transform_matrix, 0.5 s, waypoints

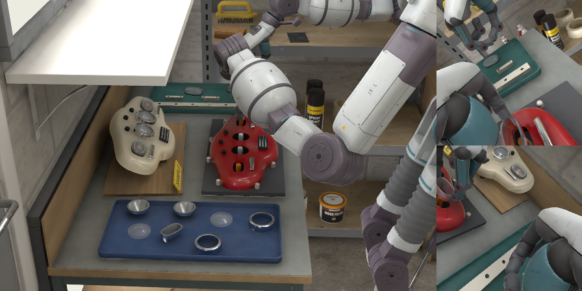R 464 -390 119, 0 0 -100, 91 42 0, 0, tips 24 48 133, 28 65 135, 9 54 86. L 499 -170 95, 1 0 -100, 0 100 0, 33, tips 22 -21 154, 22 -93 154, 9 -56 79. Base. Camera 452 1592 925, 6 -88 -48, -100 -6 -1
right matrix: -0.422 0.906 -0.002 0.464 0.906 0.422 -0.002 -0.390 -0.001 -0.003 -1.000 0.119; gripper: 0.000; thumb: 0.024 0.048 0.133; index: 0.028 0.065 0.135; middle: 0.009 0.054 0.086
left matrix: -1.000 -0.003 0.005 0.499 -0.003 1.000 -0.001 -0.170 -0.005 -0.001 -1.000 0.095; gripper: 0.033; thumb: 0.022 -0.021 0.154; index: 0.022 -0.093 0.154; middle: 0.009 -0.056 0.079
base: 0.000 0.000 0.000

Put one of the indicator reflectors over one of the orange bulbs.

right thumb: 0.025 0.050 0.132; index: 0.028 0.063 0.135; middle: 0.008 0.054 0.086
left matrix: -1.000 0.010 0.014 0.497 0.010 1.000 -0.001 -0.170 -0.014 -0.001 -1.000 0.090; gripper: 0.018; thumb: 0.022 -0.028 0.152; index: 0.023 -0.086 0.153
